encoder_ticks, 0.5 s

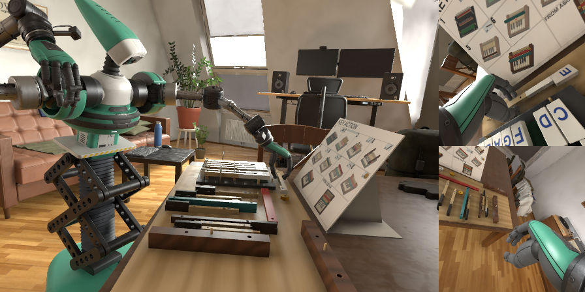R joints 141 97 -89 123 -90 91 -153, 421 -382 303, 1 0 -100, 100 -1 1, 21, tips 15 29 125, 24 65 126, 7 65 126, -10 40 66, -21 39 60. L joints 104 37 -107 69 57 -61 76, 719 280 31, 3 4 -100, -87 -49 -4, 18, tips 15 -30 124, 23 -64 125, 6 -64 125, -10 -40 66, -22 -39 60. Torso joints 161. Base. Camera 1084 -758 352, -52 83 -20, 84 54 5
3656,3150,1031,3447,1025,3079,304,21,15,29,125,24,65,126,7,65,126,-10,40,66,-21,39,60,3237,2465,828,2832,2692,1355,2914,18,15,-30,124,23,-64,125,6,-64,125,-10,-40,66,-22,-39,60,161,0,0,2048

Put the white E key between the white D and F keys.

3656,3150,1031,3447,1025,3078,305,21,15,29,125,24,65,126,7,65,126,-10,40,65,-22,39,59,3237,2464,828,2831,2692,1356,2914,0,15,-36,125,24,-55,125,6,-57,126,-10,-40,67,-21,-39,60,161,0,0,2048
